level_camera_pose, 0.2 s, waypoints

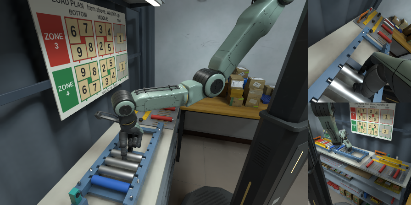R -107 469 495, -8 94 -34, 25 35 90, 16, tips 19 32 148, 20 80 150, 8 53 76, -13 51 68. Base. Camera 1385, 1 41 91, 100 -2 0
R473617374492594466525535590016t500500500i500500500m500500500r500500500 B500500500

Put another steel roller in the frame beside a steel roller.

R473613374492594466525535590016
